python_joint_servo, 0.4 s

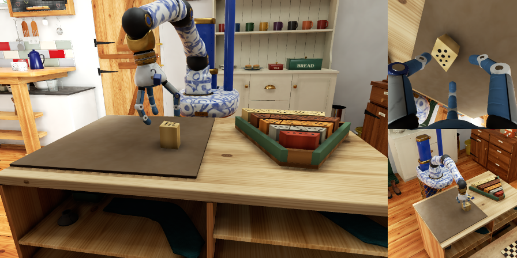R joints 3 53 -7 55 13 81 78, 638 -33 107, -11 14 -98, 1 -99 -14, 79, tips 0 -54 147, 39 22 147, -39 23 146. Torso joints 479. Base. Camera 1320 185 285, -94 -16 -30, -16 99 -2
arm.servo_j([0.060, 0.920, -0.115, 0.953, 0.220, 1.405, 1.363])
arm.gripper.move(0.079)
arm.move_thumb(0.000, -0.054, 0.147)
arm.move_index(0.039, 0.022, 0.147)
arm.move_middle(-0.039, 0.023, 0.146)
torso.move(0.479)
base.move(0.000, 0.000, 0.000)

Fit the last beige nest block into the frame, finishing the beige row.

arm.servo_j([0.060, 0.921, -0.114, 0.958, 0.218, 1.398, 1.358])
